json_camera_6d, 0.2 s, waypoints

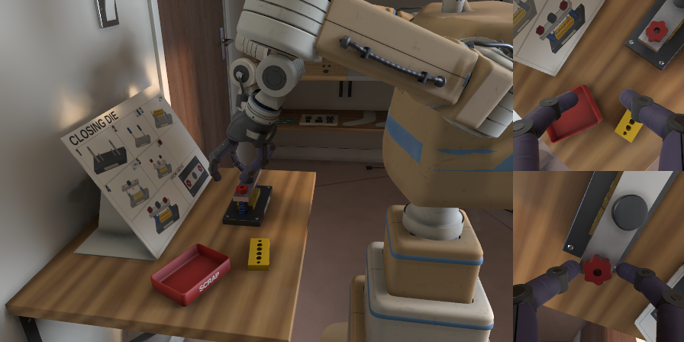R -11 -17 1049, 4 90 43, -98 13 -18, 35, tips 0 -26 146, 0 25 147. L -49 8 810, -37 72 59, 85 2 52, 40, tips 0 29 146, 0 -28 147. Base. Camera 1301, -4 -90 -43
{"right": {"position": [-0.011, -0.017, 1.049], "rotation": [0.218, 0.411, -0.885, -0.975, 0.127, -0.181], "gripper": 0.035, "thumb": [0.000, -0.026, 0.146], "index": [0.000, 0.025, 0.147]}, "left": {"position": [-0.049, 0.008, 0.810], "rotation": [-0.364, -0.699, 0.616, 0.853, 0.016, 0.522], "gripper": 0.040, "thumb": [0.000, 0.029, 0.146], "index": [0.000, -0.028, 0.147]}, "base": [0.000, 0.000, 0.000]}

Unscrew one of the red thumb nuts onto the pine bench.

{"right": {"position": [-0.010, -0.017, 1.049], "rotation": [0.224, 0.409, -0.885, -0.974, 0.129, -0.186], "gripper": 0.034, "thumb": [0.000, -0.026, 0.146], "index": [0.000, 0.025, 0.147]}, "left": {"position": [-0.049, 0.007, 0.810], "rotation": [-0.364, -0.698, 0.616, 0.853, 0.016, 0.522], "gripper": 0.040, "thumb": [0.000, 0.029, 0.146], "index": [0.000, -0.028, 0.147]}, "base": [0.001, 0.000, 0.000]}
